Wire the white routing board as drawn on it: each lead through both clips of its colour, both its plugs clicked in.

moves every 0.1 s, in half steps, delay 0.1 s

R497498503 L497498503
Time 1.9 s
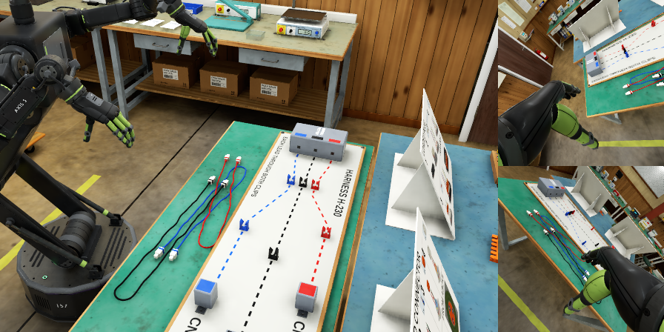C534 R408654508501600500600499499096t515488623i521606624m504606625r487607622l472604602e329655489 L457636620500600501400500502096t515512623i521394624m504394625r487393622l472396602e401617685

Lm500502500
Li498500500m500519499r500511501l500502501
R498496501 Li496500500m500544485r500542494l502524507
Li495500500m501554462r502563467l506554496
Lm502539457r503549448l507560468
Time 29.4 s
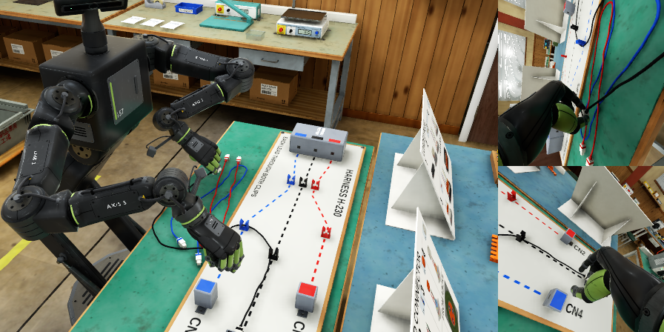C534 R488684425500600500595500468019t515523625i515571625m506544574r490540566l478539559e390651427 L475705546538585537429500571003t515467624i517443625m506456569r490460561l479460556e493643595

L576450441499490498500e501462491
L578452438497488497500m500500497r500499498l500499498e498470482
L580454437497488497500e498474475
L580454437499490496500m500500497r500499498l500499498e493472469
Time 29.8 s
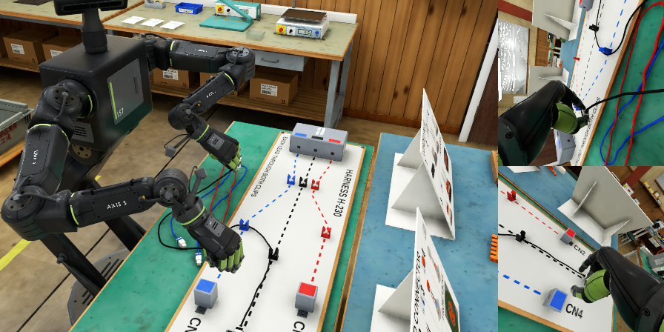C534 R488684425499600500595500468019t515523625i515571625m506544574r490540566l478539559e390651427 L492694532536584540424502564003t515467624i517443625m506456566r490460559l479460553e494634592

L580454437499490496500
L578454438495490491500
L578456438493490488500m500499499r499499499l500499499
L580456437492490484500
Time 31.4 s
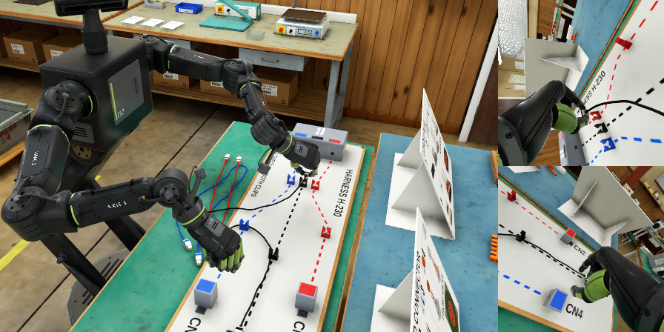C534 R488684425499600500595500468019t515523625i515571625m506544574r490540566l478539559e390651427 L547695529519585550406501534003t515467624i517443625m506455563r490457556l478458551e492642587

L508532586t503483494
L498520565
L489510540e502500535
L490502519
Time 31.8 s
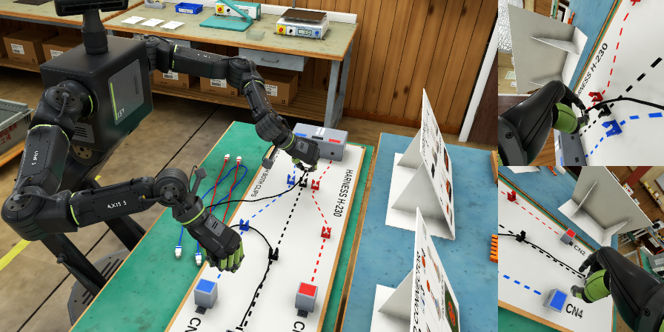C534 R488684425500600500595500468019t515523625i515571625m506544574r490540566l478539559e390651427 L548703547518585550406500533003t516467624i517443625m506455563r490457556l478458551e494646603

hold
L499498503
hold
hold
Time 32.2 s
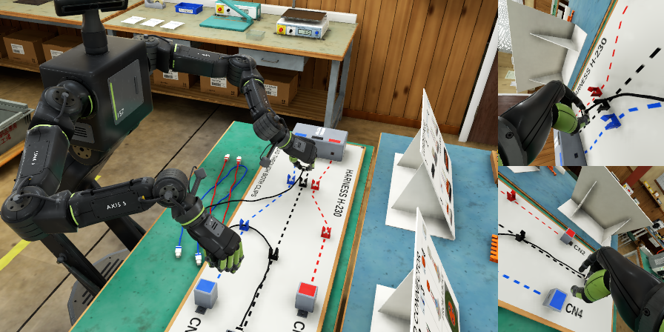C534 R488684424499600500595500468019t515523625i515571625m506544574r490540566l478539559e390651427 L547704549518585550406500533003t516467624i517443625m506455563r490457556l478458551e494645605

L500504500514490493500
L501514496528480488500
L499520492529480485500
L499522496523484487500
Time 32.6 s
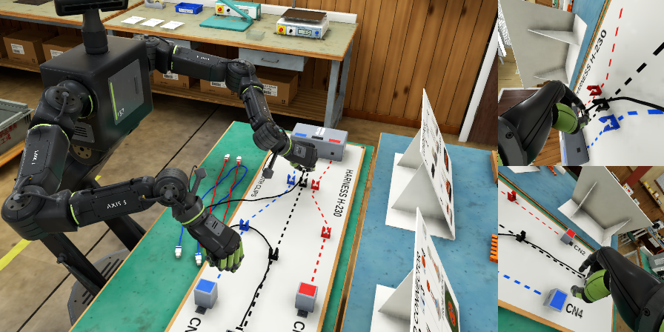C534 R488684425500600500595500468019t515523625i515571625m506544574r490540566l478539559e390651427 L547706549517576562403502524003t516467624i517443625m506455563r490457556l478458551e493647597

L500524506512490493500
L504524516
L504522522498500501500
L507516525492502501500
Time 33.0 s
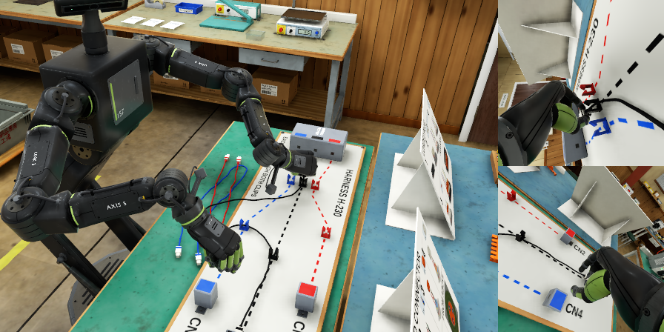C534 R488684425500600500595500468019t515523625i515571625m506544574r490540566l478539559e390651427 L548712551516571569402504518003t516467624i517443625m506455563r490457556l478458551e491652590

L512504532480504503500
L516494545469506507500e515484588
L530488559471510508500e511478596
L541484566479512506500e504480588
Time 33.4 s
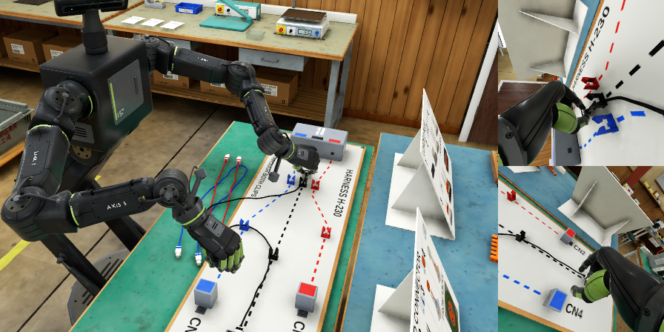C534 R488684425500600500595500468019t515523625i515571625m506544574r490540566l478539559e390651427 L551712558516581556402504521003t516467624i517443625m506455563r490457556l478458551e493650602

L548474563489508504500
L547462555496506501500
L538462540
L522472526
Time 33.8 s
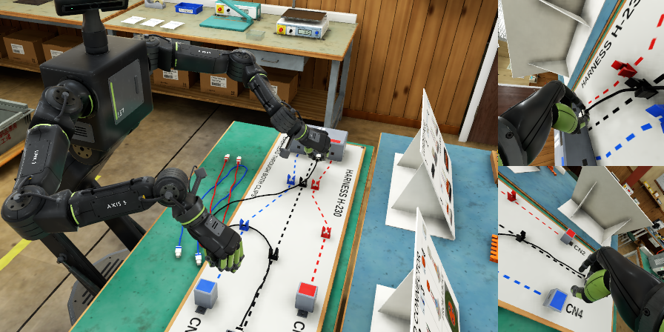C534 R488684425500600500595500468019t515523625i515571625m506544574r490540566l478539559e390651427 L562707570517585549404503527003t516467624i517443625m506455563r490457556l478458551e493646617

L509482514
hold
L499498503
hold
hold
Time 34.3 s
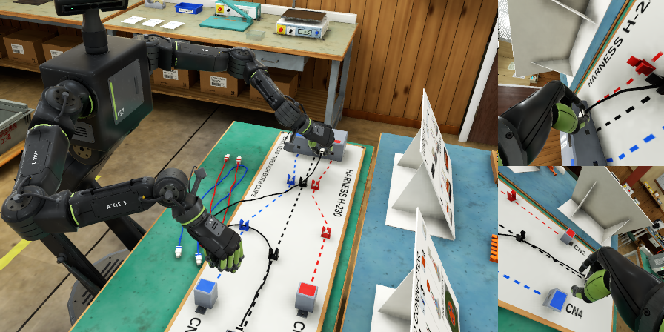C534 R488684425499600500595500468019t515523625i515571625m506544574r490540566l478539559e390651427 L564704573517585549404504527003t516467624i517443625m506455563r490457556l478458551e493644620

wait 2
L492502507
L484508514500502500500
L478514523
L477518525500502500500
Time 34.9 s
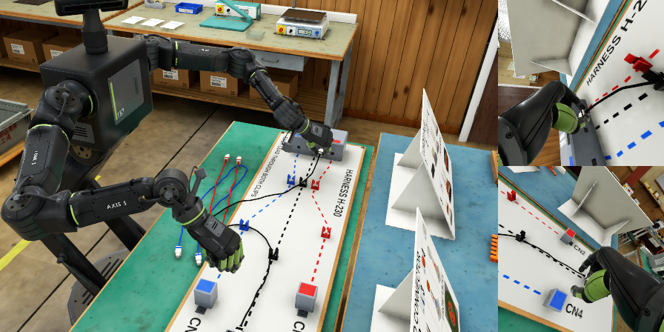C534 R488684425500600500595500468019t515523625i515571625m506544574r490540566l478539559e390651427 L562705574517585549404503528003t516467624i517443625m506455563r490457556l478458551e493644621

L480516520500504500500
L486510514
L493504509
hold
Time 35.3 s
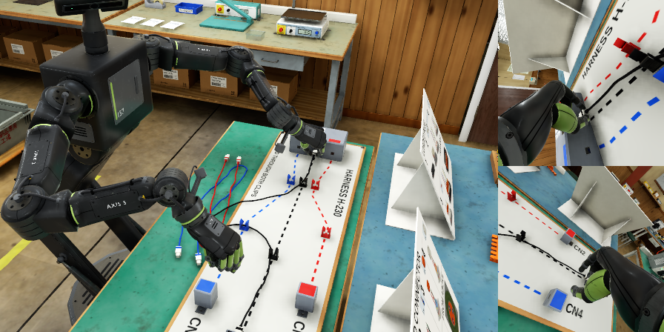C534 R488684425500600500595500468019t515523625i515571625m506544574r490540566l478539559e390651427 L558709578518585549405503530003t516467624i517443625m506455563r490457556l478458551e491646627

hold
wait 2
L499496504
L500496506502502499500
L501498508
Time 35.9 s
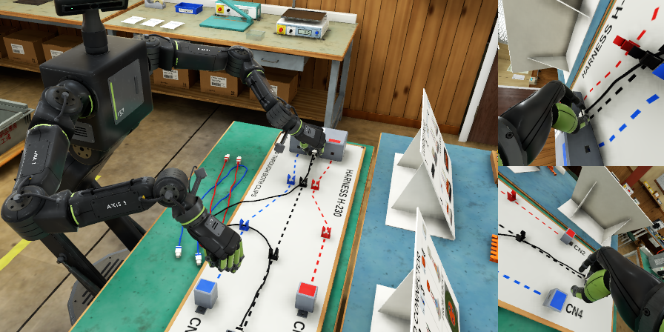C534 R488684425500600500595500468019t515523625i515571625m506544574r490540566l478539559e390651427 L558709578518585550405503530003t516467624i517443625m506455563r490457556l478458551e491646627

L502500510
L502500512
L503498514
L502500518
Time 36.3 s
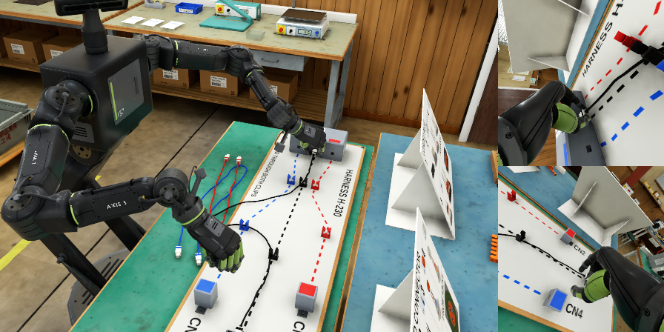C534 R488684425500600500595500468019t515523625i515571625m506544574r490540566l478539559e390651427 L559709580519585550405503531003t517467624i517443625m506455563r490457556l478458551e491646628

L500502519
L500502517
hold
hold
L500502519t502474490i504526488l500500501e501494502
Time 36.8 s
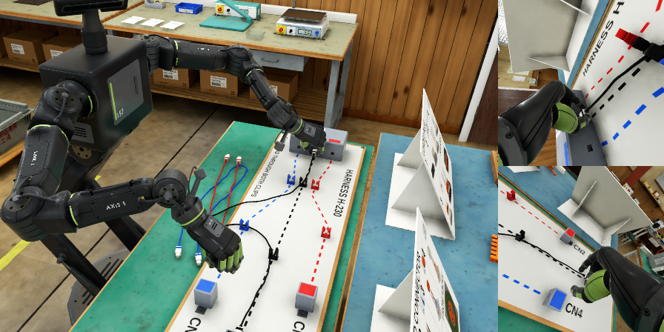C534 R487684424500600500595500468019t515523625i515571625m506544574r490540566l478539559e390651427 L559709580519585549405503531003t518467624i517443625m506455563r490457556l478458551e491646630

L499504526t503466484i506533482
L500504530i506533481
L501506533i507534480l501500500
L503506533
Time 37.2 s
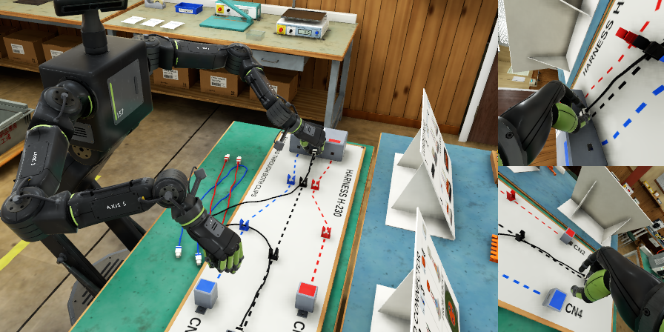C534 R487684424500600500595500468019t515523625i515571625m506544574r490540566l478539559e390651427 L559709581520585548405504532002t518465624i517442625m506455563r490457556l478458551e491645631

L503504533t501467483
L503506533
hold
hold
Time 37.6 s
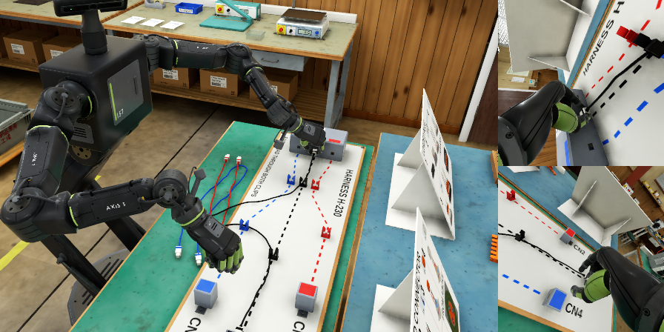C534 R487684424500600500595500468019t515523625i515571625m506544574r490540566l478539559e390651427 L559709582520585548405504532001t520465623i516442625m506455563r490457556l478458551e490645632

hold
hold
L501502521t499483493i503520492
L500498511t499500500i500501500
L500498506503496501500t500502500i500498500
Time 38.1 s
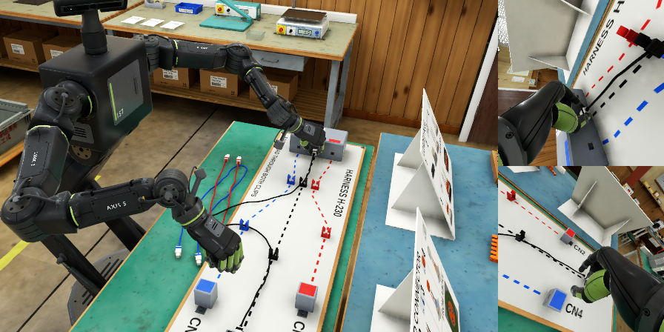C534 R488684425500600500595500468019t515523625i515571625m506544574r490540566l478539559e390651427 L559709582519585549405503532002t520465623i516441625m506455563r490457556l478458551e490645631

L500498506503500501500t500504500i500497500
L496498499501504504500i500497500
L496498495501504504500i500498500
L496498495
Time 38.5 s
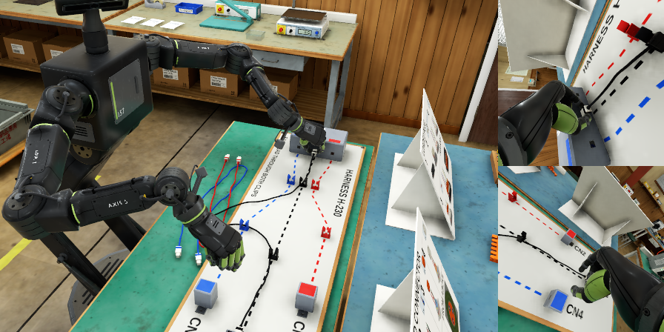C534 R488684425500600500595500468019t515523625i515571625m506544574r490540566l478539559e390651427 L559709583518585550405501532008t520469623i516437626m506455563r490457556l478458551e490645631

L497500497t499501500m500500502r500501502l500501501
L498500501t497501501i500499500m500503504r500502506l501502505
Lt496502501m500500505r500501504l500501503
Lm500500504r500503504l501502503
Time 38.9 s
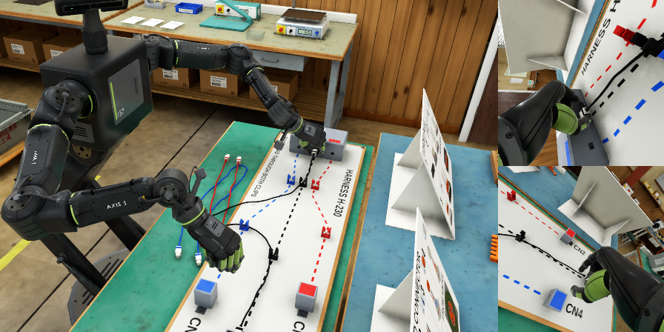C534 R488684425499600500595500468019t515523625i515571625m506544574r490540566l478539559e390651427 L559709582518585550406500533009t517470624i516435626m507457566r490458561l479460555e491645630

Li499500500m500498505r500502504l501502503
Lm500500506
Lt499500500l500500502
Lr500500502
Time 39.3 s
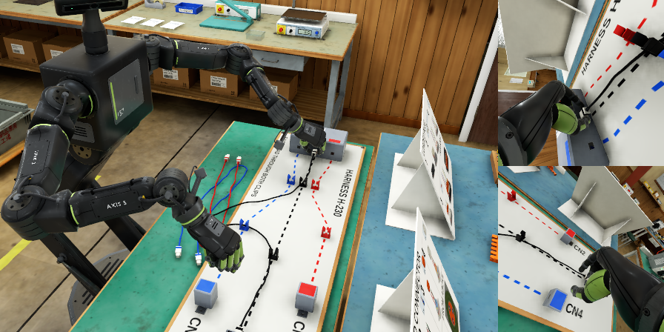C534 R488684425500600500595500468019t515523625i515571625m506544574r490540566l478539559e390651427 L559709582518585550406501533011t516471624i515435626m507456572r490460564l479462558e491645630

Lm500500501l500500501
Ll500500501
hold
L498498501t500496500i501507499
L497500497501502502500
L495502493t500496500i501506500
L496500495t500497500i500499500
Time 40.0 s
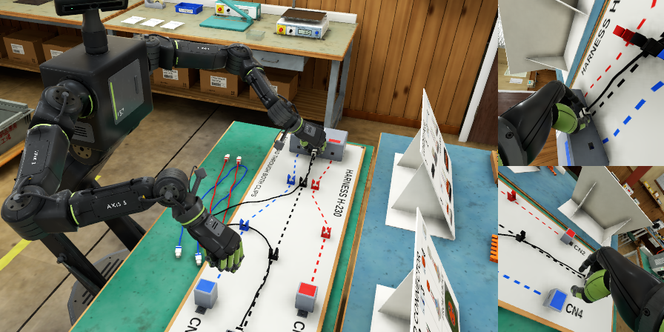C534 R488684425500600500595500468019t515523625i515571625m506544574r490540566l478539559e390651427 L558709581518585550406500534005t515468624i516440625m507456574r490460566l479461559e491645629

Lt500497499i500504499
Lt501491497i502511496m500500498r500499498l500499499
L498498501t502485494i503518493m500500497r500500497l501500497
L497498497t502484494i503517493m500500497r500500497l501499497
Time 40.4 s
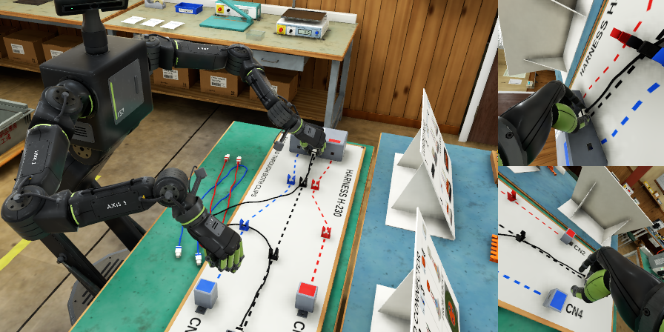C534 R488684425500600500595500468019t515523625i515571625m506544574r490540566l478539559e390651427 L558709580518585550406500534004t515467624i516441625m507456573r490460566l478461559e491645629

L497496491t502483494i503517493m500500497r500500497
L497496492m500500497r500500497l501499498
L498496501m500500497r500500497l500500498
L502498510m500500497r500500497l500500498
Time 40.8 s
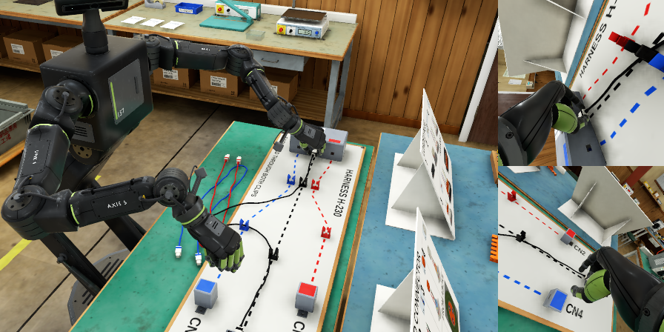C534 R488684425499600500595500468019t515523625i515571625m506544574r490540566l478539559e390651427 L558709579518585550406500534002t515466623i516442625m507456569r490460562l479460555e491645628

L503500514
L502500516i503516494m500500497r500499497l500499498
L500502519
L500502517m500500497l500499498
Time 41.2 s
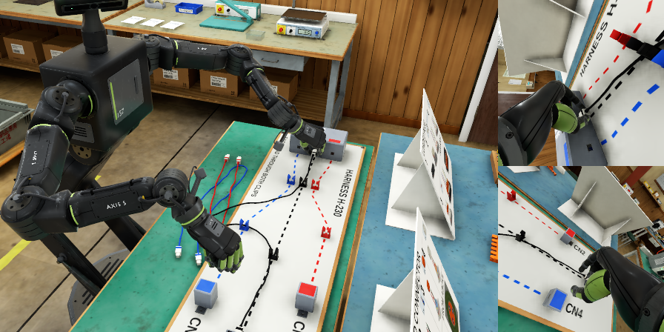C534 R487684424500600500595500468019t515523625i515571625m506544574r490540566l478539559e390651427 L558709580518585550406500534003t516466624i516442625m507456566r490460559l479460553e491645629

Lm500499498r500499499l500499499
hold
hold
Lt501484495r499499499
hold
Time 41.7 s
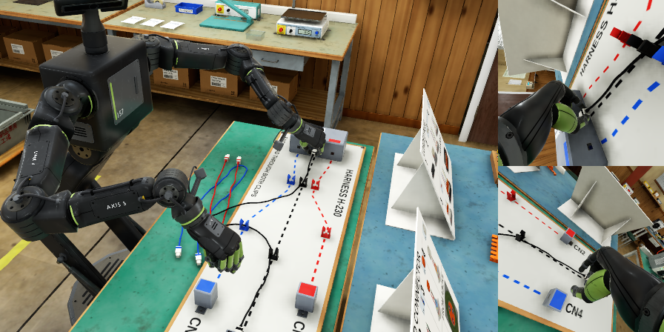C534 R488684424500600500595500468019t515523625i515571625m506544574r490540566l478539559e390651427 L558709581518585550406500534003t516466623i517442625m507455563r490458556l478458551e491645630

L503500514t502480493i503520492
L502500518t503469486i505531484r500499500
L504502522t503467484i504533482
L505502526t502466483i503534481
L505502530
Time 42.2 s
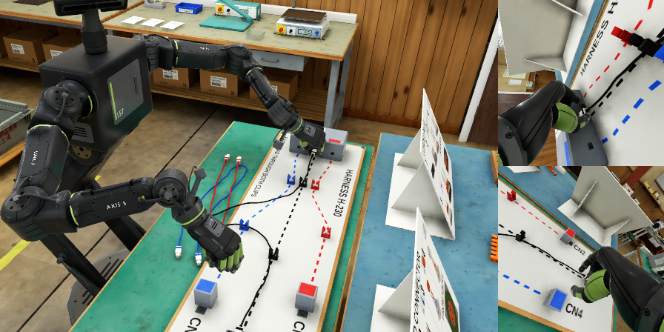C534 R487684424500600500595500468019t515523625i515571625m506544574r490540566l478539559e390651427 L558709581518585549406500535002t517465624i518442625m507455563r490457556l478458551e490645631

L505502530
L506502530
hold
L502504525
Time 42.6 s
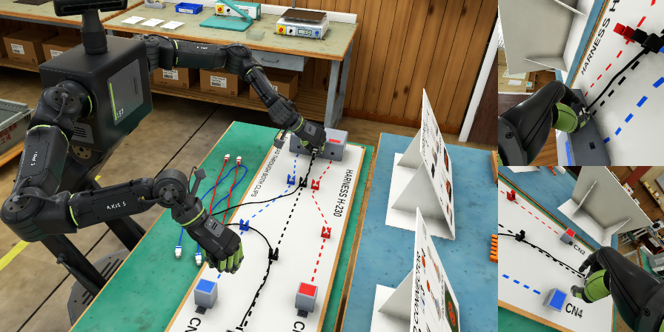C534 R487684424500600500595500468019t515523625i515571625m506544574r490540566l478539559e390651427 L559709582518585549406500535001t518464623i517441625m507455563r490457556l478458551e490645632

hold
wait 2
L498500513t502468484
L497498503e504496488
L497496497e505494485
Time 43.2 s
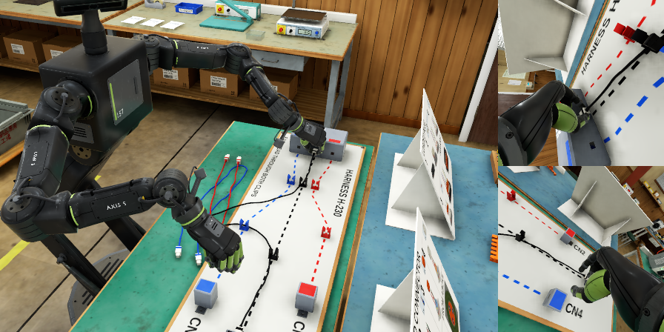C534 R488684424500600500595500468019t515523625i515571625m506544574r490540566l478539559e390651427 L559709582518585549406500535001t517464623i517441625m507455563r490457556l478458551e490645632

L494496496t501475490i504528487
Lt501491498i501510497
Lt501501500i500499500
L496496501t501503500i500497500
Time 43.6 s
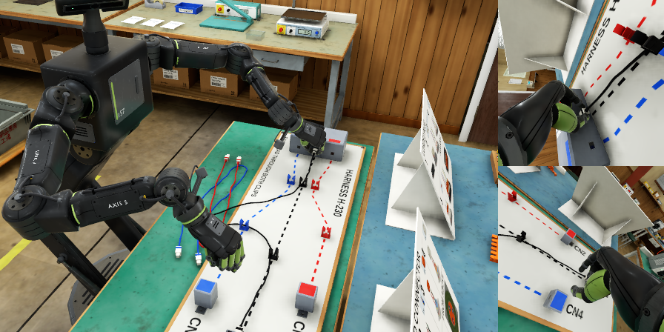C534 R488684425499600500595500468019t515523625i515571625m506544574r490540566l478539559e390651427 L559709582518585550406500534002t516465624i516440626m507455563r490457556l478458551e491644630

Lt501505499i500496499
Lt500511500i500491499m500502503r500501502l501502502
Lt499509501i499492500m500500506r500502506l501503503
Lt498506501i499495500m499500506r500501504l500502505
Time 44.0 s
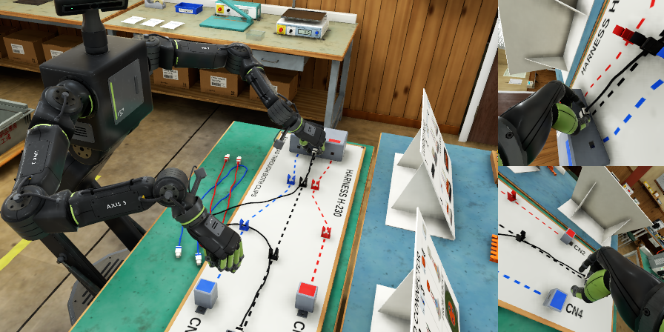C534 R488684425500600500595500468019t515523625i515571625m506544574r490540566l478539559e390651427 L558709582518585550406500534011t517471623i516434625m507455564r490458557l478459552e491644630

Lm499500506
Lm500501505r500500502l500500503
L499498503
Lm500500502r500500502l501500502
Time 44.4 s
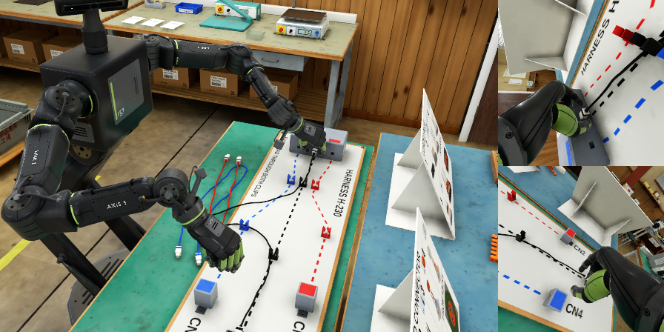C534 R488684425500600500595500468019t515523625i515571625m506544574r490540566l478539559e390651427 L558709581518585550406500534019t515477624i516429625m506456573r490459562l478461557e491644630

L499496503r500500502
L497486499r500500502l500500502
L495472493
L494456489r500501501l500500501
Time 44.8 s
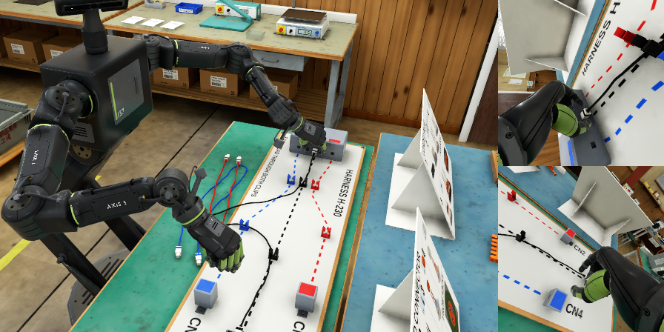C534 R488684425499600500595500468019t515523625i515571625m506544574r490540566l478539559e390651427 L558706581518585550406500534019t515477624i516429625m506456574r490459565l478461559e491643630

L493442488r500501501
L494438489
L495442493r500500501e503472497
L497456497e503476497
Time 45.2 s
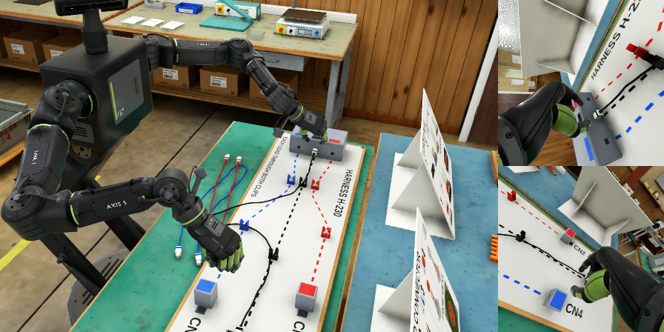C534 R488684425500600500595500468019t515523625i515571625m506544574r490540566l478539559e390651427 L557695578518585550406500534019t515477624i516429625m506456574r490460566l478461560e491640630

L496470499
L496486499
hold
hold
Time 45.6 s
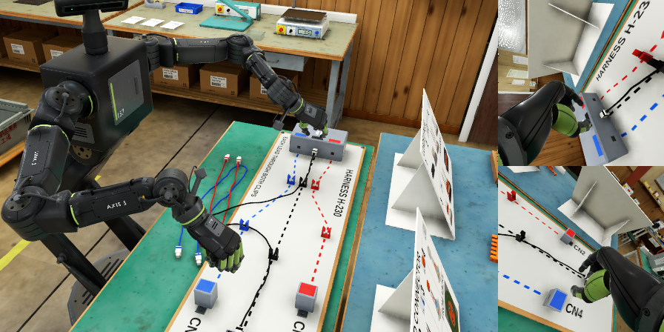C534 R488684425500600500595500468019t515523625i515571625m506544574r490540566l478539559e390651427 L557690577518585550406500534019t515477624i516429625m506456574r490460566l478461560e492636630

hold
L499498503 B506507500
B516518500
B526528499
B533536499
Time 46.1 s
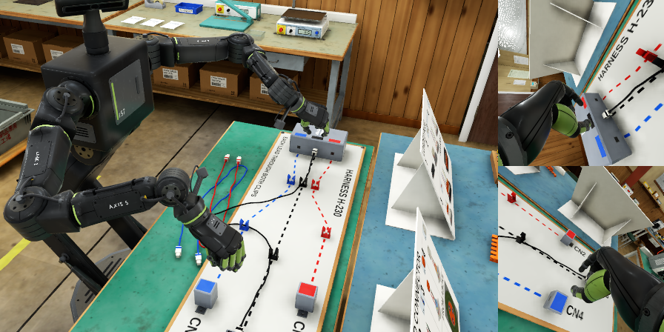C534 R490684426500600500595500468019t515523625i515571625m506544574r490540566l478539559e394651429 L559688579518584550406500534019t515477624i516429625m506456574r490460566l478461560e496636632

B536539500
B534538500
B528531499
B519521499
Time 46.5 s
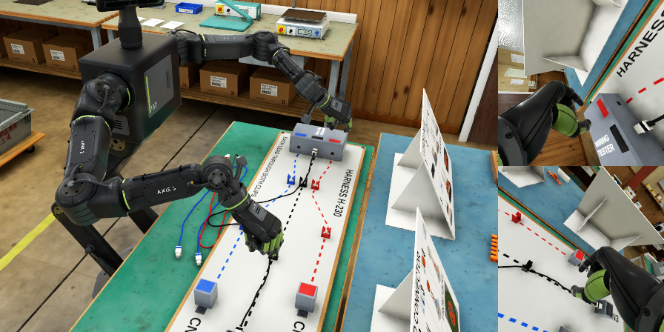C534 R512684438499600500595501468019t515523625i515571625m506544574r490540566l478539559e414652440 L582691591517585550406499534019t515477624i516429625m506456574r490460566l478461560e515636643

B508509500
hold
hold
hold
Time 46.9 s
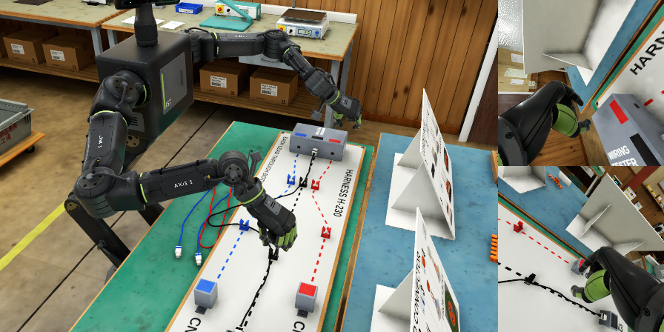C534 R517684441499600500595500468019t515523625i515571625m506544574r490540566l478539559e419651443 L587690594518585550406500534019t515477624i516429625m506456574r490460566l478461560e522636646

hold
R506498506500500500500
hold
hold
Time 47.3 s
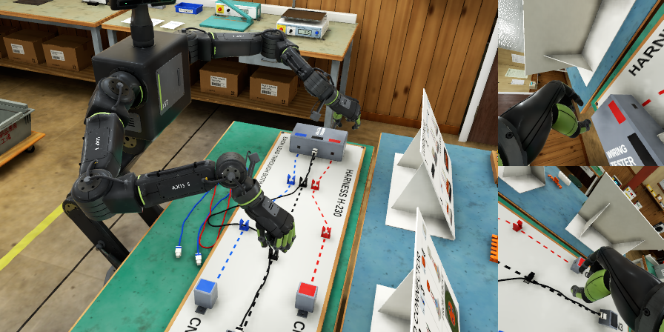C534 R517684441500600500595500468019t515523625i515571625m506544574r490540566l478539559e419651443 L587690593518585550406499534019t515477624i516429625m506456574r490460566l478461560e522636646

hold
hold
R497498514500490500500
R496500529497480499500
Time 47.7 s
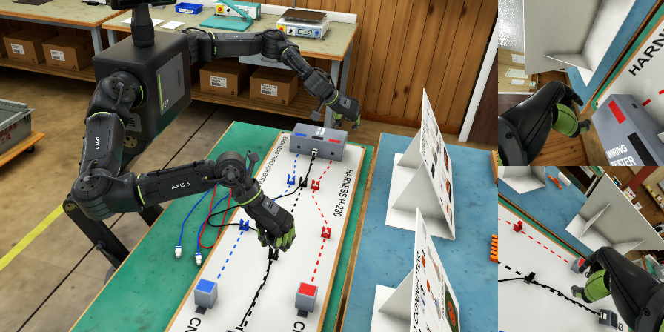C534 R517684441500600500595500468019t515523625i515571625m506544574r490540566l478539559e419651443 L587690593518585550406500534019t515477624i516429625m506456574r490460566l478461560e522636646

R492502548497466497500
R487502564497454497500
R483502576495444498500
R483504583495438498500
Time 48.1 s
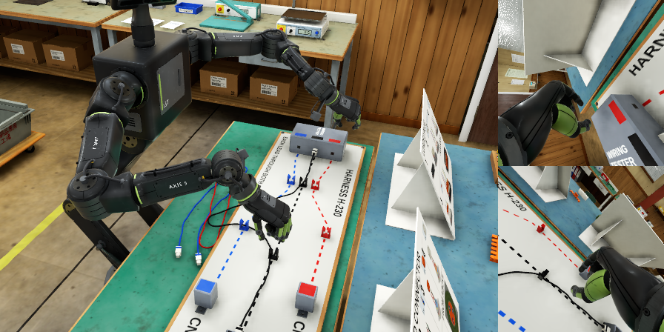C534 R515685451502600498600498492019t515523625i515571625m506544574r490540566l478539559e416651443 L587690593518585550406500534019t515477624i516429625m506456574r490460566l478461560e522636646

R484504586495436498500
R483504589495434498500
R483504589497434497500
R484506586497436497500
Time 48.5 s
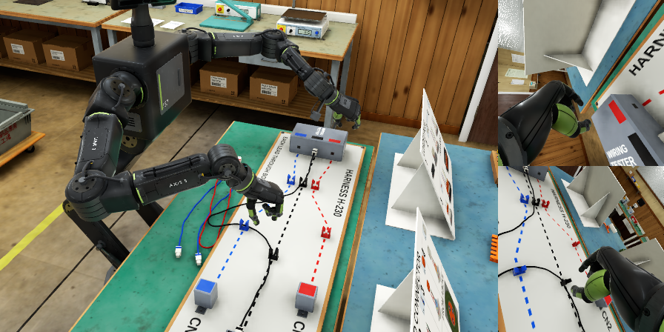C534 R512686469506600494592497540019t515523625i515571625m506544574r490540566l478539559e416653443 L587690593518585550406500534019t515477624i516429625m506456574r490460566l478461560e522636646

R482506587495434498500
R482504585495434498500
R484504585494436496500
R484504586496436495500
